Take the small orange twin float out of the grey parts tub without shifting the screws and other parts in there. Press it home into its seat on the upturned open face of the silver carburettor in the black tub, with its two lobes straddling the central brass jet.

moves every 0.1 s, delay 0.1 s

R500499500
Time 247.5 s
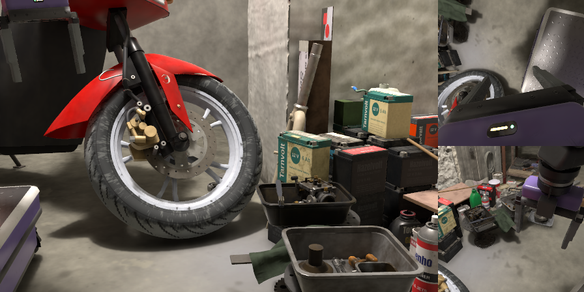C513 R416520473512599498418508443110e396458390

hold
R500500501500502500500
R500502501501506500500
R500503502502509501500
R501504503503513501500e490505503
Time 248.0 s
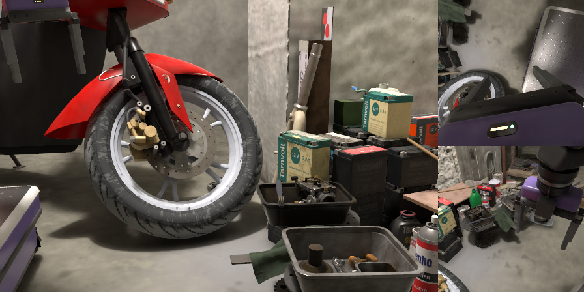C513 R416520473511599498415509449110e393459391

R502505504503517501500e488507504
R503507505503520501500e484509507
R504508506504523501500e481510508
R504509507505526501500e479511510
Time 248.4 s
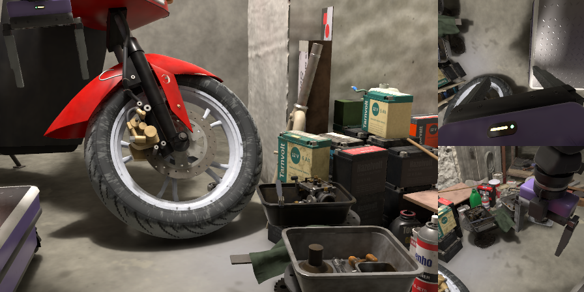C513 R417523475509600500404509474110e387463394

R506510509506530502500e477512512
R508510509506533502500e477512515
R511511509506535502500e477513518
R513511510507537502500e476514521
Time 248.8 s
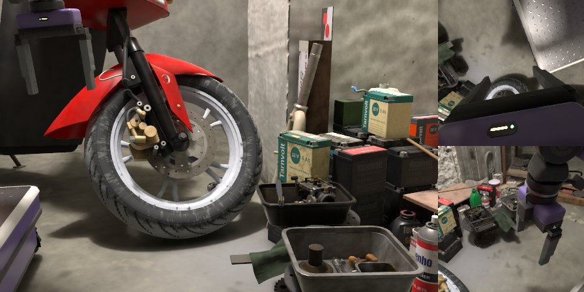C513 R420528479508600505403506523110e376468400

R516510510507540503500e477514524
R519510510508542503500e480514526
R522510509508544503500e482514528
R526510508508545503500e484514531
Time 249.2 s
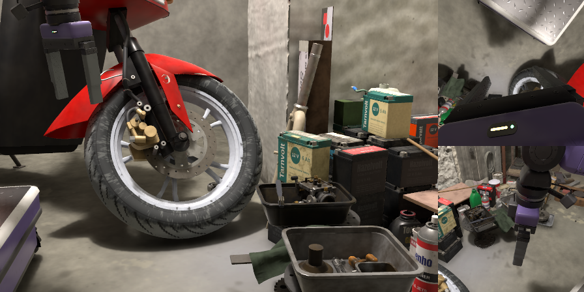C513 R428534483508599511435496576110e367475412

R530508507509546503500e488513533
R533507504510547504500e491512533
R536506501510548504500
R539505498510548504500
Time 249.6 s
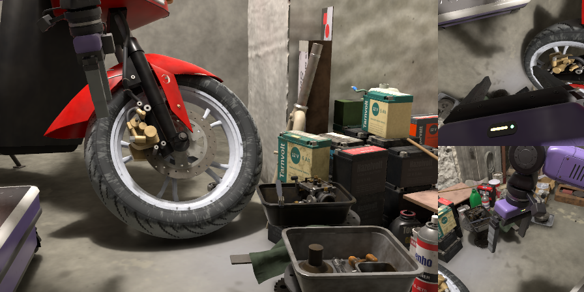C513 R442538485513598518502481598110e363480427

R542503495511548504500
R543501490511548503500
R545500485511547503500
R545499481512546503500e514506528
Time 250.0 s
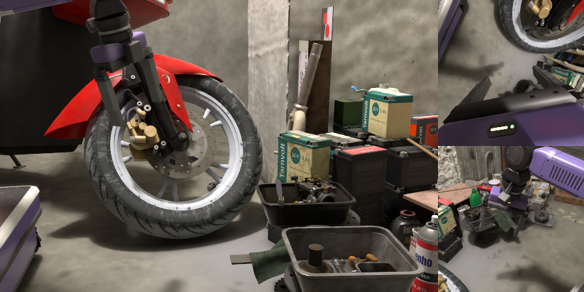C513 R461539482522595522569469566110e367484441

R545497477513545503500e516505526
R544496473513544502500e518503520
R543494470512542502500e520502516
R540493467512540501500e521501513
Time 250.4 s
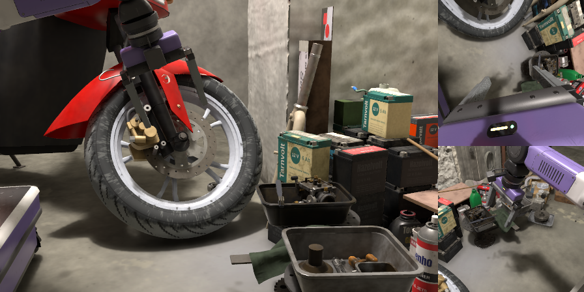C513 R481538471533592522594467500110e376486451

R538492464513538501500
R535492462512536500500
R531491461511534500500
R527491461511531500500
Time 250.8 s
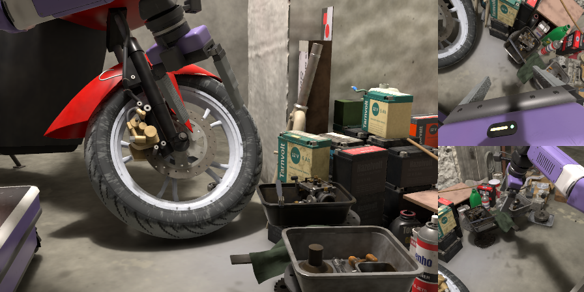C513 R498535455543589517578474443110e386486454

R524491462511528499500
R521491464509526499500
R517492467508523499500e514498496
R514492469507520499500
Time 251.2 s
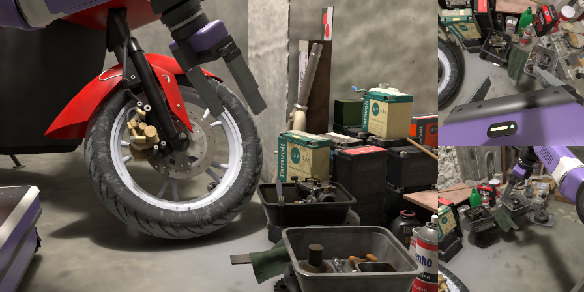C513 R508532438549586512546486413110e394485454

R511493471506517498500
R509494479505513498500
R506495483504510499500
R505495488503507500500
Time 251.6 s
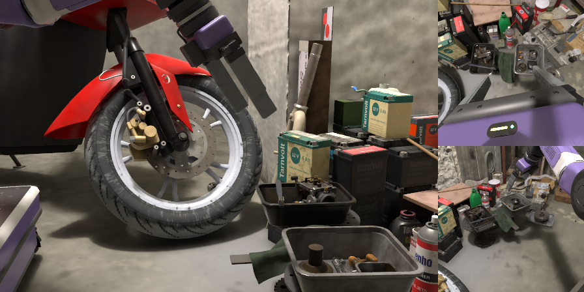C513 R512530427553584508524494403110e398484452

R502497493501504500500
hold
hold
R500499500
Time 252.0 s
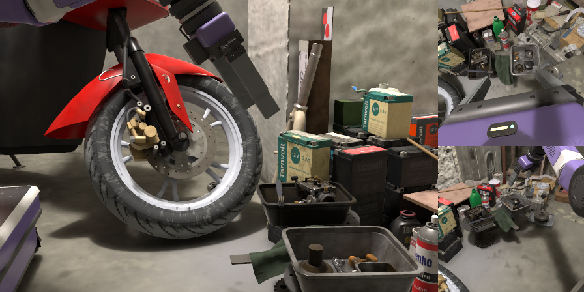C513 R513529424554584506519495402110e399484452

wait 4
R499498500
hold
hold
hold
R500500500
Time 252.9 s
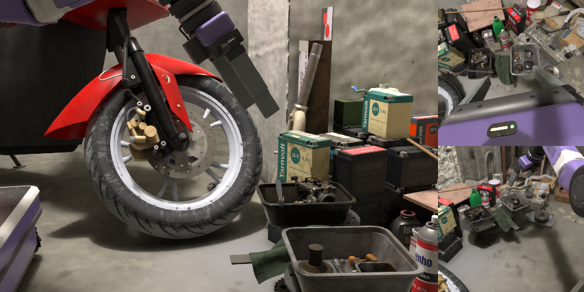C513 R513529424554584506519495402110e399484452

R500504500e499506498
R500511500e499513498
R500517500e500518500
R500521501e500520501
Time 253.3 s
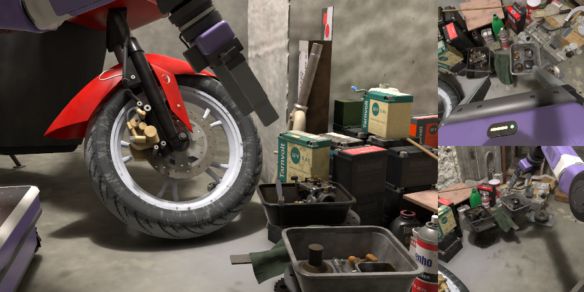C513 R513534424554584506519495402110e399489452

R500525500e499521500
R500522500e499521500
R500518500e499521500
R500518500e500521500
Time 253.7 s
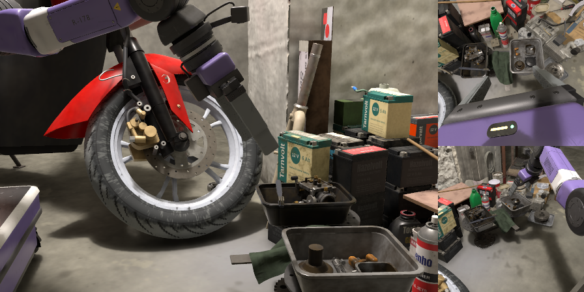C513 R514544424554584506519495402110e398498452

R499521500e499521500
R500520501e499520500
R500517500e500520500
R500518500e500520500
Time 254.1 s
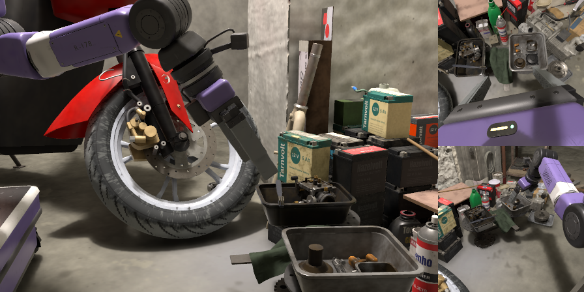C513 R513554424554584506519495402110e398507452

R500519500e500520500
R500519500e500520500
R500518500e500520501
R499518500e500520501
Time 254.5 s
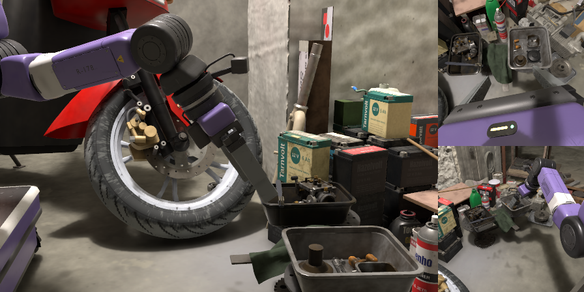C513 R513563424554584506519495402110e398516452

R500517500e500520500
R500514499e500520499
R500507499e501514500
hold
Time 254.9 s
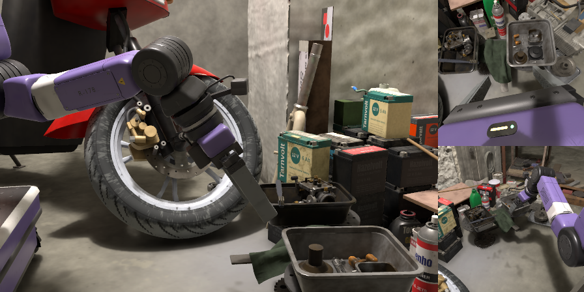C513 R513569424554584506519495402110e399524452

R500499501
hold
hold
hold
R509499497501501501460
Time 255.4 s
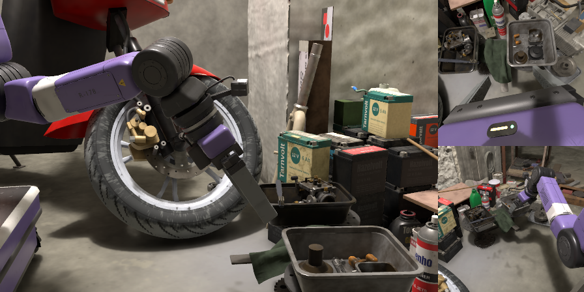C513 R513569424554584506519495402110e399524452

R519499494501501501460
R530498492501500502460
R537498490501500503460
R539498489501501503460
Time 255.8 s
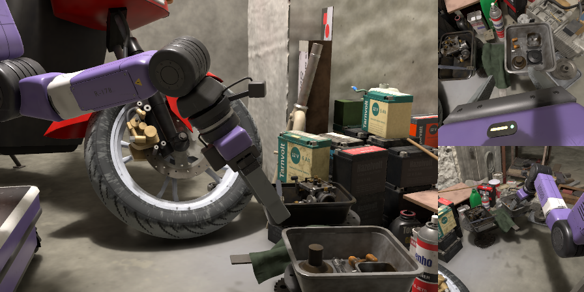C513 R524569421552585508519497402065e414519450

R537499489501501503470
R533501492501500503500
R527505495
R520510498500501501500
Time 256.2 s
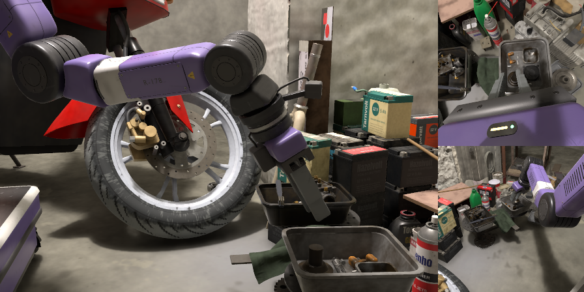C513 R539570417547588509518500402027e431510447

R515514500
R512516501
R510517501
R509515501
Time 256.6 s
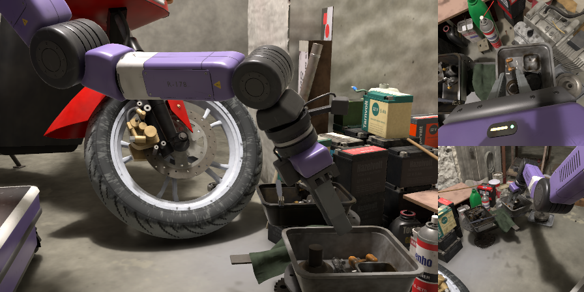C513 R546577417547588509517501402027e437505445

R507511501
R503505501
hold
hold
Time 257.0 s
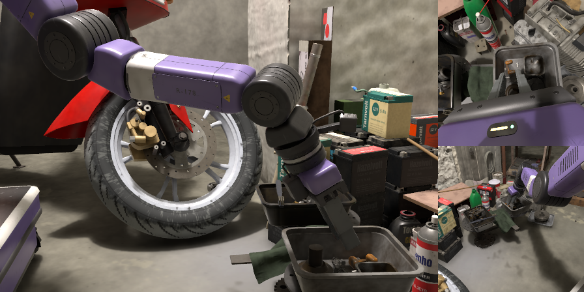C513 R548581418547588509517500402027e439503444

R503504500500499499500
R507509500500498498500
R507509500
R506508501
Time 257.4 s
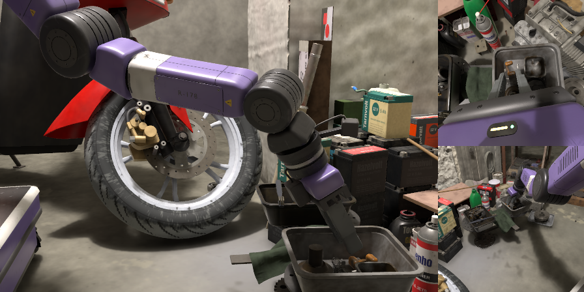C513 R550584418548587509519500402027e442500442

R505508501
R505507501
R504506501
R504505500
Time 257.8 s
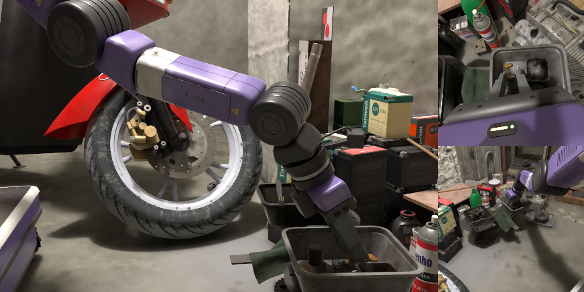C513 R553588418548587510519500402027e447495439

hold
hold
hold
R500499501500500500473
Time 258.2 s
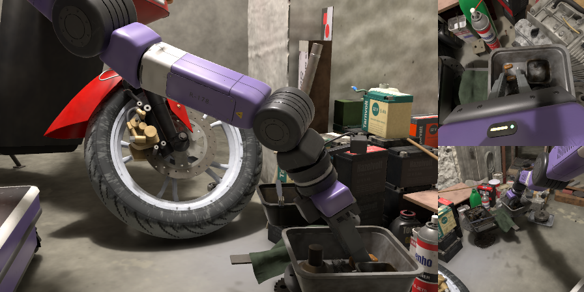C513 R554590418548587509519500402027e448493438

hold
hold
hold
hold
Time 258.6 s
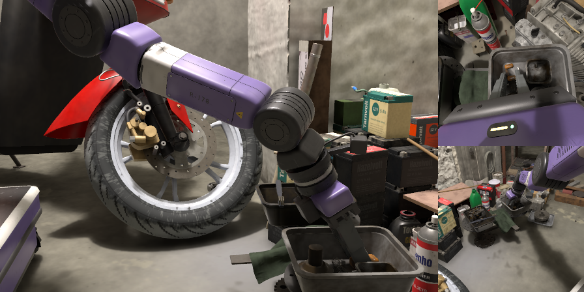C513 R554590418548587509519500402023e448493438

hold
R498494499
R496486499
R493477499
R490469498
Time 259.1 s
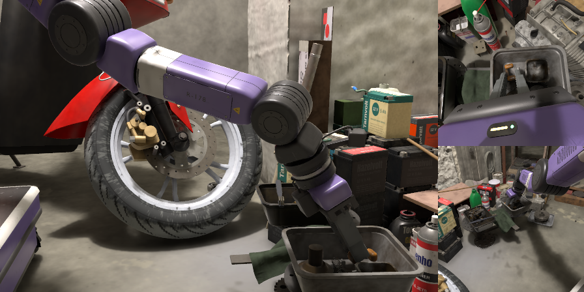C513 R552584418548587509519500402023e443499442

R487462498
R485455497
R486455506501499499500
R489462521501498498500
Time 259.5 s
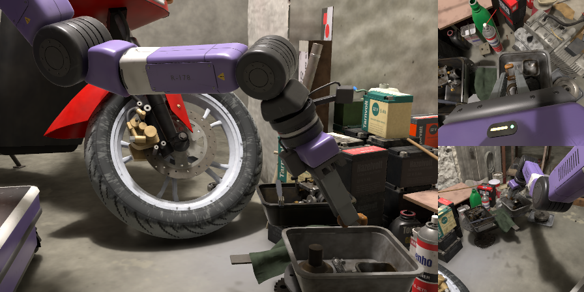C513 R546566418549587510519500402023e435507447

R493474535500497498500e484512512
R498486545500497498500
R501495551501497497500
R502497553501497497500
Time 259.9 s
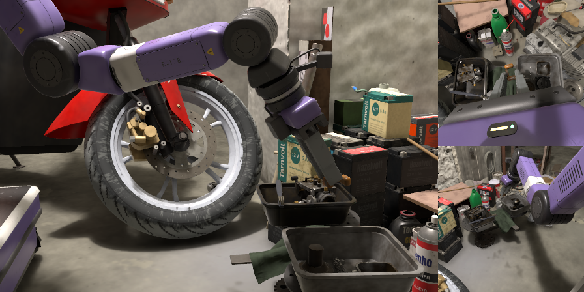C513 R544559437552585512523499403023e428512453

R502499551500497499500
R502500551500496501500
R500501551500496502500
R500501548500497503500
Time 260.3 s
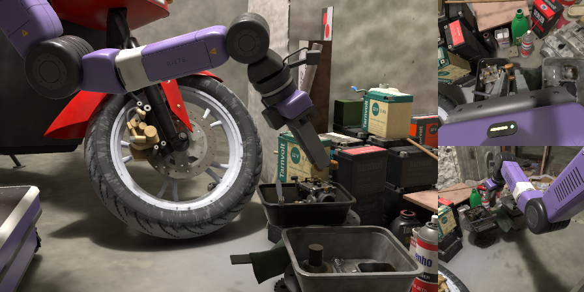C513 R545559460551585514528499404023e427513460

R500503541500497503500
R500506532500498502500
R500509520500499501500
R500512509
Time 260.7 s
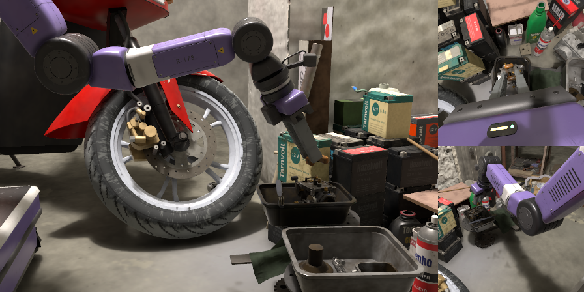C513 R545563474547587515531500405023e428512465

R500510501
R500503499500500500500
R500499500
hold
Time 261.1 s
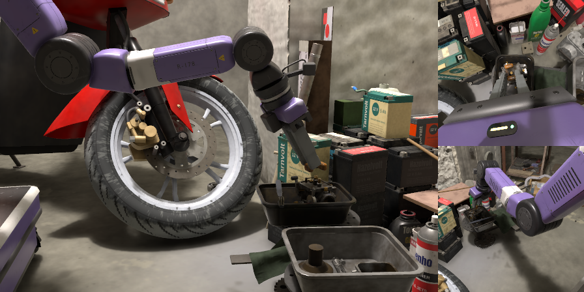C513 R545565475547587516531500405023e428512465

hold
R500502500
R500506500
R500507500
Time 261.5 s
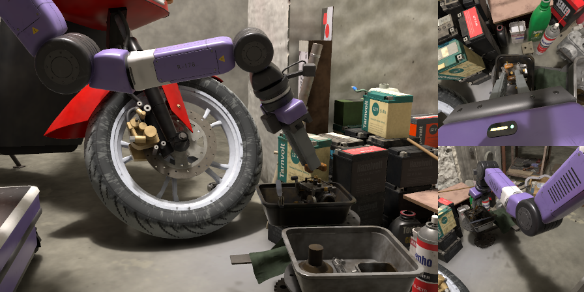C513 R545567475547587515531500405023e428512465

R499506500
R499505500
R500504500
R500504500
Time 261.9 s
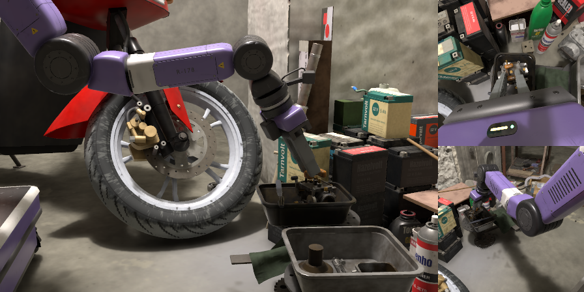C513 R545570475547587516531500405023e428512465

R500504499
R500503499
R500502500
R500501500
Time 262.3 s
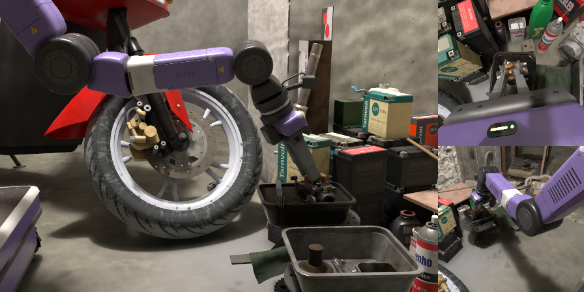C513 R545572475547587516531500405023e428512465

hold
hold
R500499500500500500510
R500499500500500500505
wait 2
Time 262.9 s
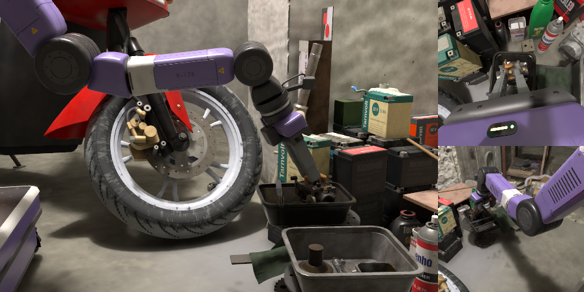C513 R545572475547587516531500405028e428512465

R499496499
R496493499
R495490499
R495490499
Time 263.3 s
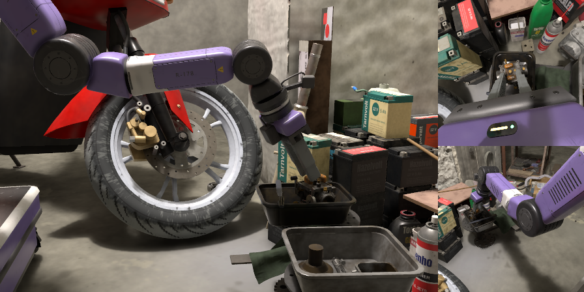C513 R544571474547587516531500405028e427513465

R496492499
R498496499
hold
hold
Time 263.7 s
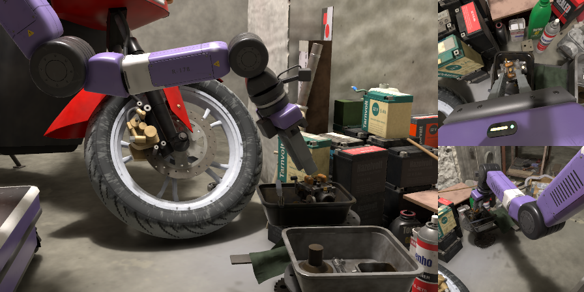C513 R543568474547587516531500405028e426513465

hold
R501498500498495501522
R501498501496490501500
R501499501495487501500
R501499501494485501500
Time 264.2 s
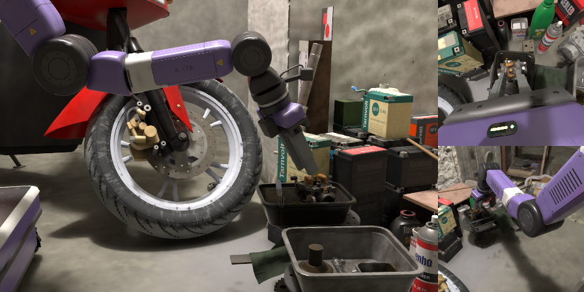C513 R543569474544588517541497409038e428512464

R501498501494484501500
R501498501494483501500
R502498501494483502500
R502499501494484502500
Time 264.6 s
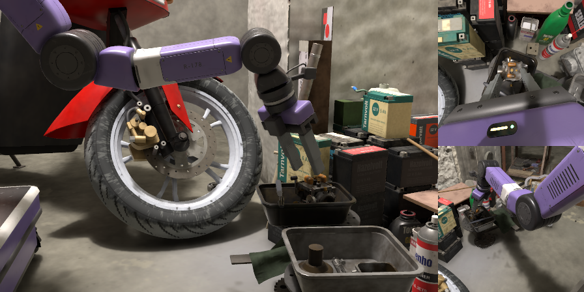C513 R544568475538590519563490423050e434508463

R502499501494484501500
R500499501494483501500
R501498500494483501500
R501499500494484501500
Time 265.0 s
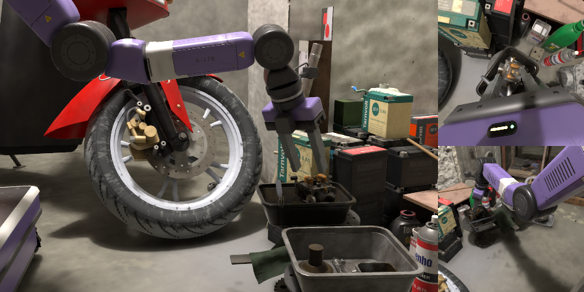C513 R545569475531593519580485442050e439505462

R502498501494484501500
R501499501494484502500
R502499500494484502500
R501499500494483501500
